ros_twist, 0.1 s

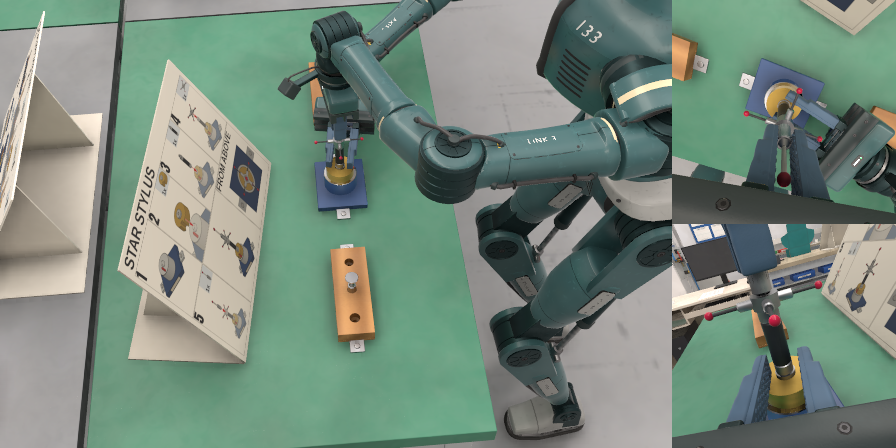R 491 2 70, 17 97 -15, 99 -17 0, 26. L 492 7 159, 0 0 -100, 15 -99 0, 13. Base. Camera 536 1060 1310, -2 -59 -80, -100 6 -2

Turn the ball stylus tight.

right_twist: {linear: {x: 0.000, y: 0.000, z: 0.000}, angular: {x: 0.00, y: 0.00, z: 0.00}}
right_gripper: {position: 0.026}
left_twist: {linear: {x: 0.001, y: -0.004, z: 0.000}, angular: {x: 0.00, y: 0.00, z: -2.07}}
left_gripper: {position: 0.010}
cmd_vel: {linear: {x: 0.000, y: 0.000}, angular: {z: 0.00}}
